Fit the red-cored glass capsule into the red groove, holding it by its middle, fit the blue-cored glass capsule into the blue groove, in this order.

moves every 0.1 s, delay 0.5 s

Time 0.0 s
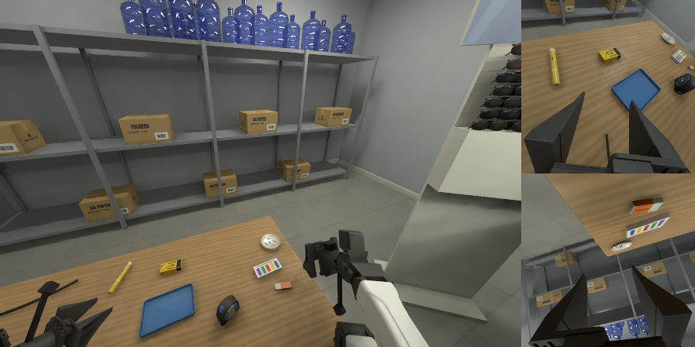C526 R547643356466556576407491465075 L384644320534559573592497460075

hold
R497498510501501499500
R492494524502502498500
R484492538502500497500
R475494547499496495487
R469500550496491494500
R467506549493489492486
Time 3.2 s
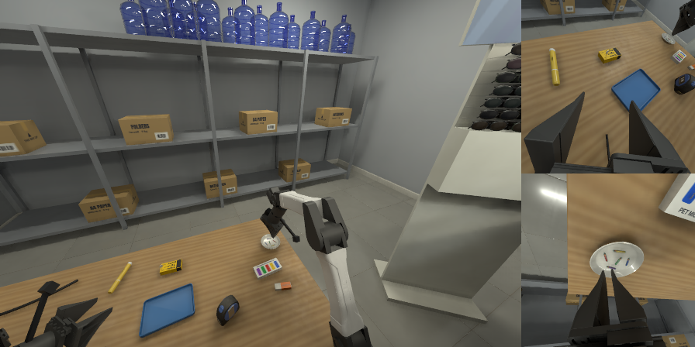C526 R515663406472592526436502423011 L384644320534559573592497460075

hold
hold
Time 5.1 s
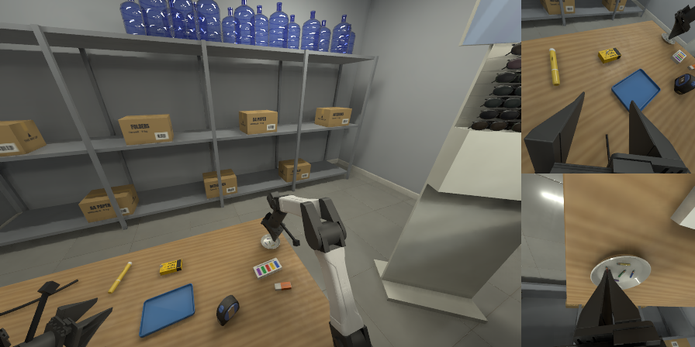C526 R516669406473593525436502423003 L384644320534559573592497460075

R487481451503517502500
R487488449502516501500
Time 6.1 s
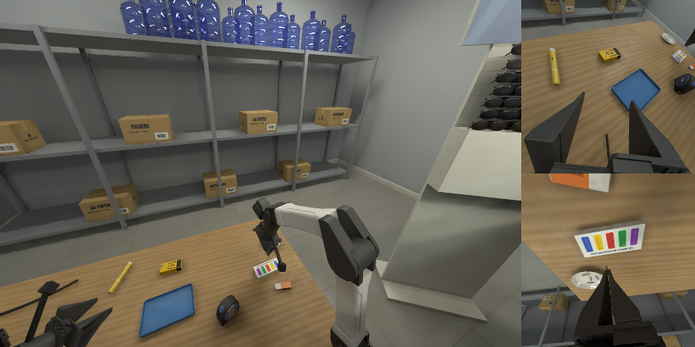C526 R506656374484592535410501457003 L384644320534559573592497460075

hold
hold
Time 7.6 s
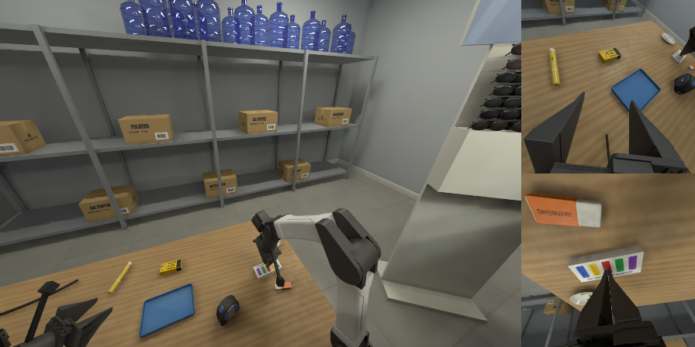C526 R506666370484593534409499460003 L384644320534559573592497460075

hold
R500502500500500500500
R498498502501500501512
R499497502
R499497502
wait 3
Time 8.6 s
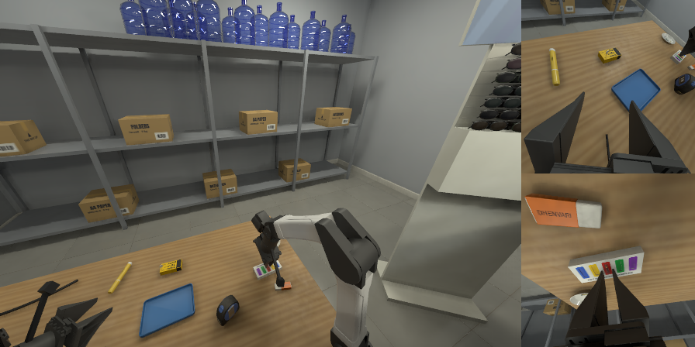C526 R506666370484593534409499459015 L384644320534559573592497460075

R501480512498493499500
R499482528499491500500
R496488546500491500500
R497497554501493500500
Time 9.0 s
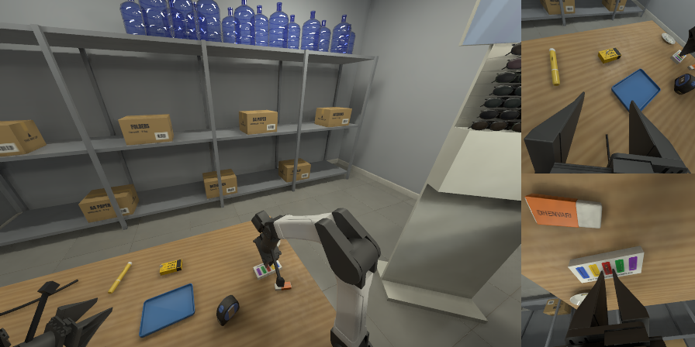C526 R506666370484593534409499459015 L384644320534559573592497460075

R499506554500494500500
R501512550498494500500
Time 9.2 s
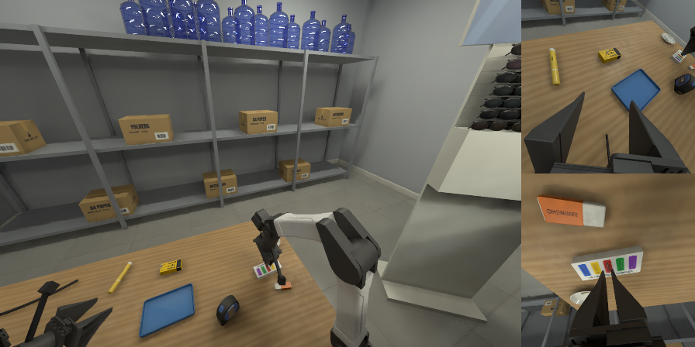C526 R507663369484594532410500456011 L384644320534559573592497460075

R501517541499496500500
R501519530500498500500
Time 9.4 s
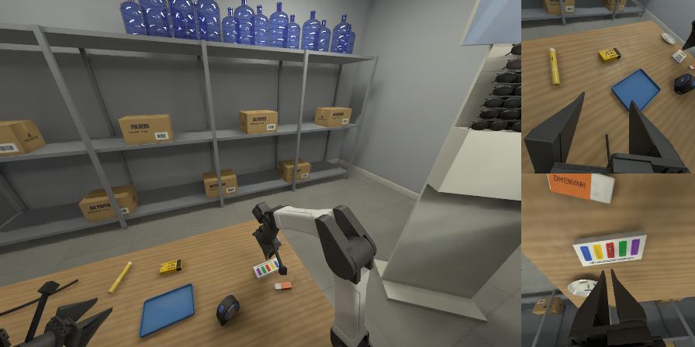C526 R506660374483593531412500452011 L384644320534559573592497460075

R502518515
R501516506499500500500
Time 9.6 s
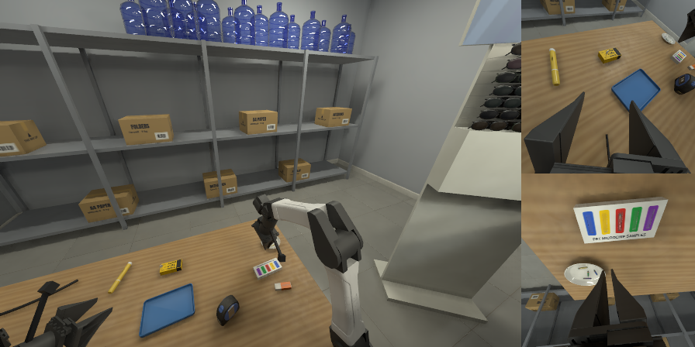C526 R505658385481593532415500448011 L384644320534559573592497460075

R500510502499500500500
R501508501
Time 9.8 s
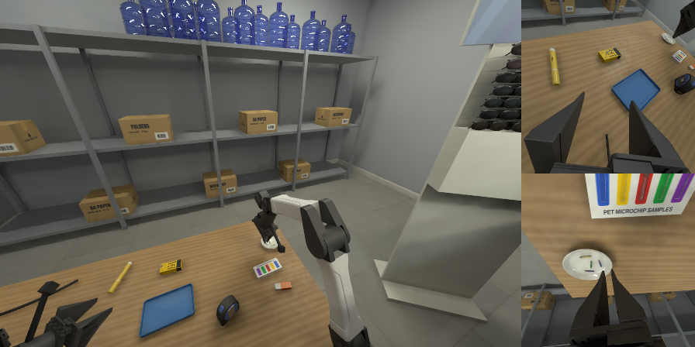C526 R505661398479592532417500444011 L384644320534559573592497460075

hold
hold
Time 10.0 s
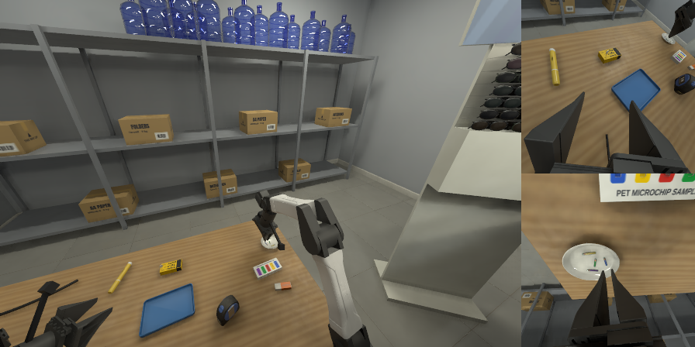C526 R505663401479593532417501444011 L384644320534559573592497460075

hold
R498511500499499500500
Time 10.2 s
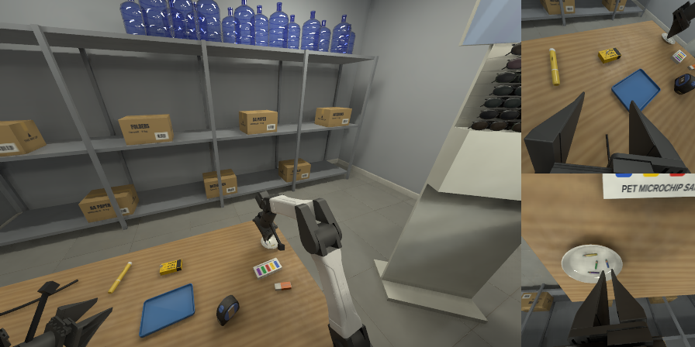C526 R505666403479593531417501444011 L384644320534559573592497460075

R497514500
R498516500499499500500
R498515498
R499514497
R500512497
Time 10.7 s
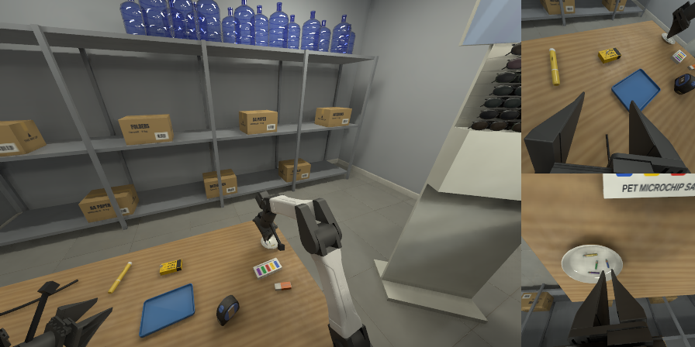C526 R506666403479593532417501444011 L384644320534559573592497460075

R500510497498499500500
hold
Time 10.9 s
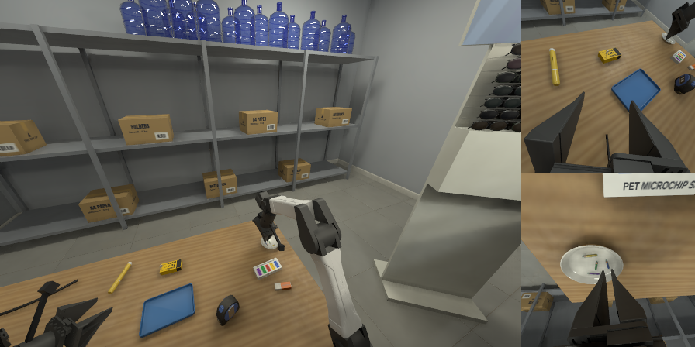C526 R505667403479593532418501443011 L384644320534559573592497460075

hold
hold
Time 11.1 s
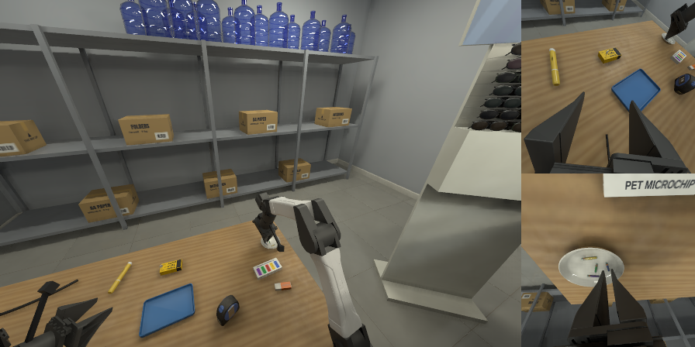C526 R505668403479593532418501443011 L384644320534559573592497460075

R499509497
hold
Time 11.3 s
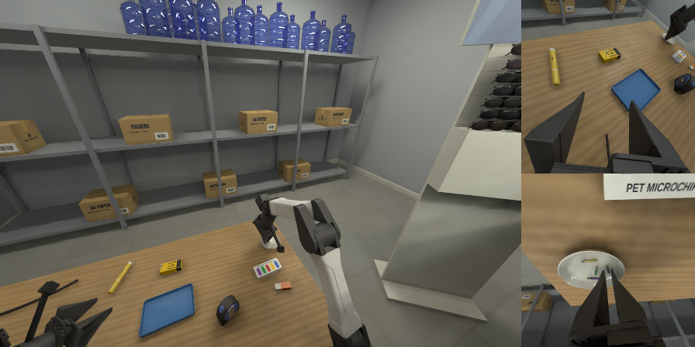C526 R505669403479592532418501443011 L384644320534559573592497460075

hold
R499503499500499500500
R499498501501500501495
R500497501
R498498500
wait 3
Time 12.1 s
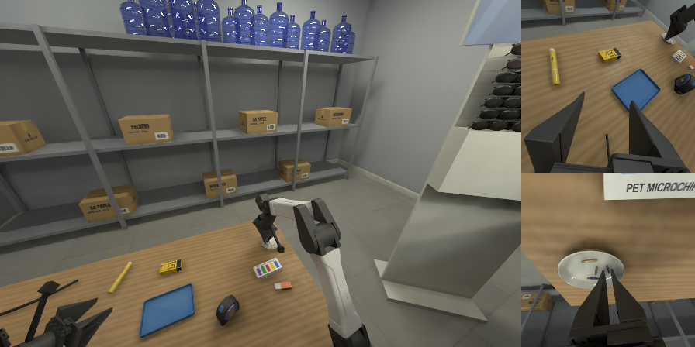C526 R505669403479592532418501443011 L384644320534559573592497460075

R499489498
R500480495500501501500
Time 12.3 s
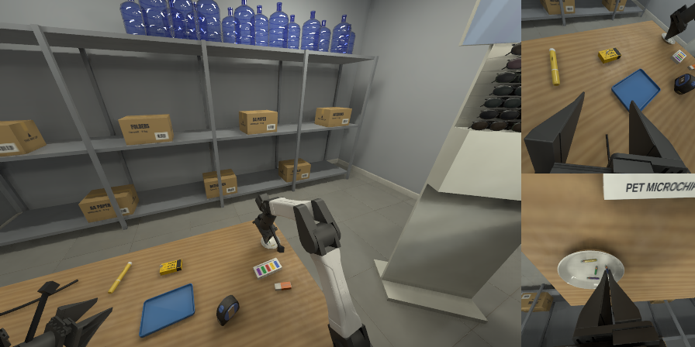C526 R505668403479592532417501444003 L384644320534559573592497460075

R504472488500505500500
R505467481502508500500
R508468471504509502500
R512477459504509502500
R514491454503508502500
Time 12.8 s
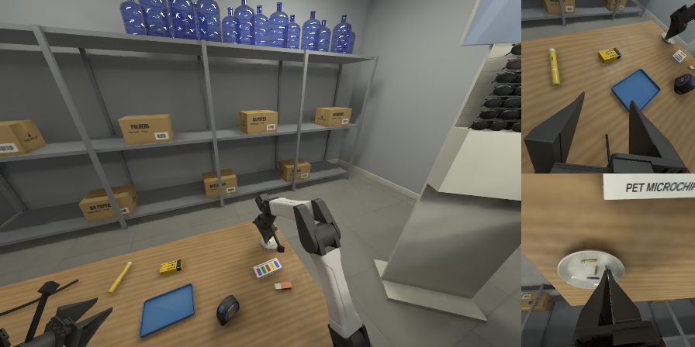C526 R505668403479592532418501443003 L384644320534559573592497460075

R514501454502507501500
R513508462
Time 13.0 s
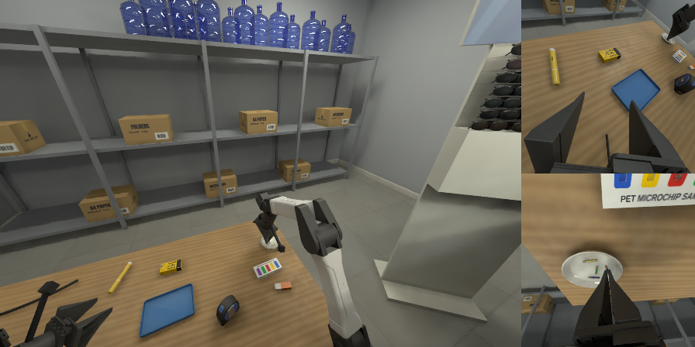C526 R506665400481593530416500445003 L384644320534559573592497460075

R510511474500503500500
R507512485499502500500
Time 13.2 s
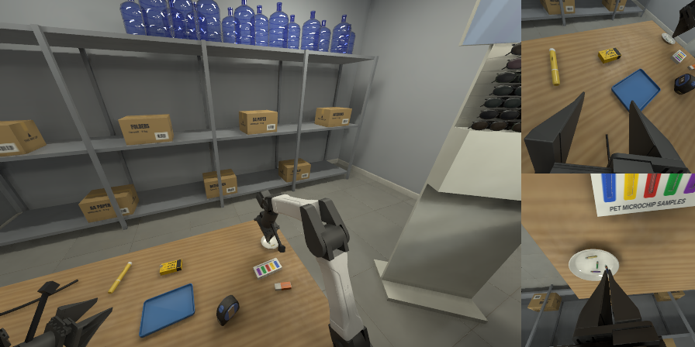C526 R507659396482592534413501451003 L384644320534559573592497460075

R504511491499501499500
R501505496
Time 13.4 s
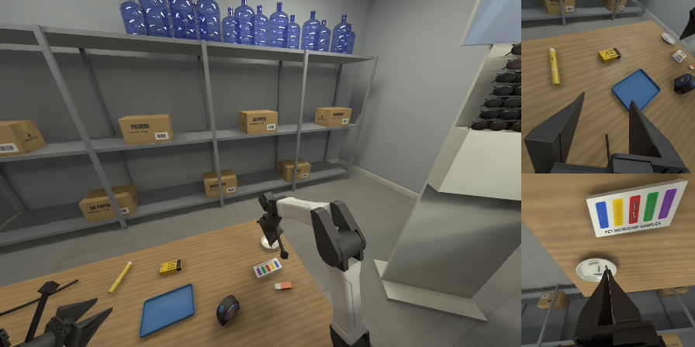C526 R510657387482591536411501455003 L384644320534559573592497460075

hold
R500500500
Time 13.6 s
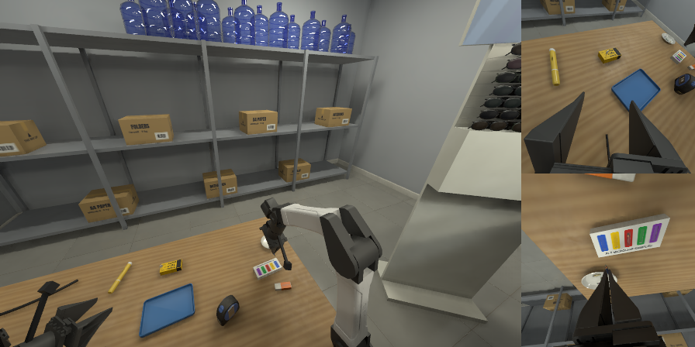C526 R513659378484592536409500458003 L384644320534559573592497460075

hold
hold
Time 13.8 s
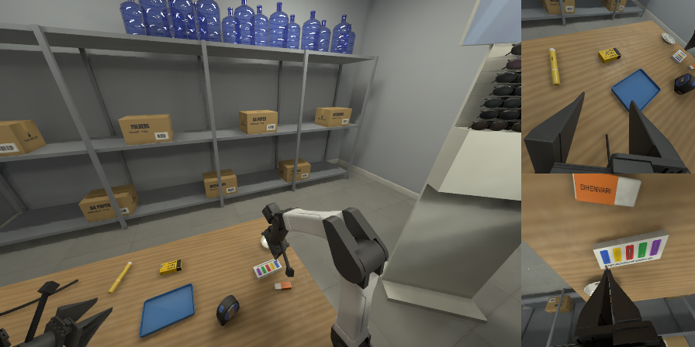C526 R515662375484593535409500459003 L384644320534559573592497460075

hold
R499505501501501500500
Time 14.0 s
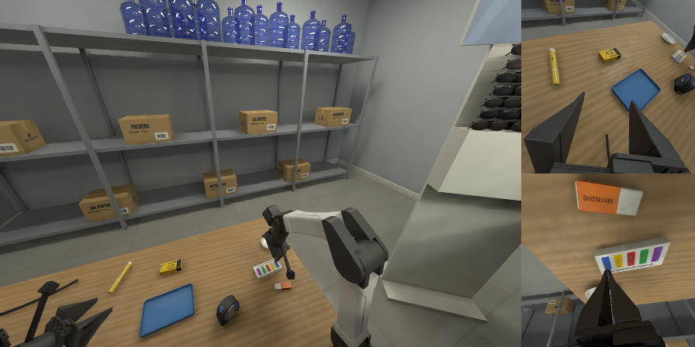C526 R515663374485593534409500459003 L384644320534559573592497460075

R499511501
R500513500500501499500
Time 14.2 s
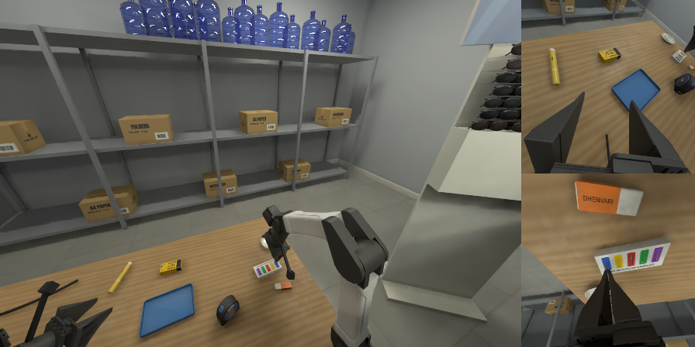C526 R515664374485593534409500459003 L384644320534559573592497460075

R501513499
R501511498
R501509497
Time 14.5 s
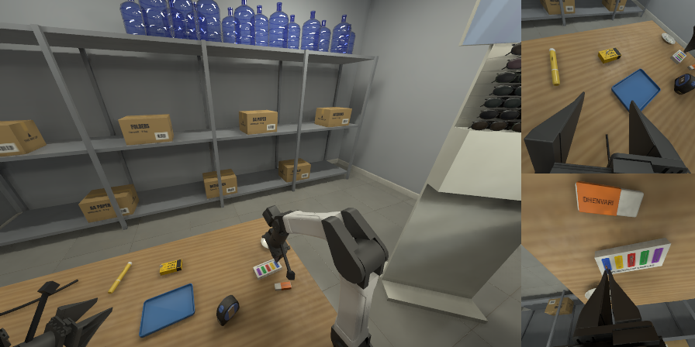C526 R515664374485593534409500459003 L384644320534559573592497460075

hold
hold
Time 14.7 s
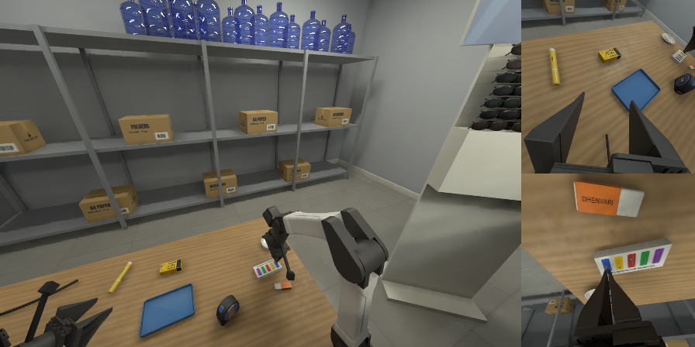C526 R515665374485593535409500459003 L384644320534559573592497460075

hold
hold
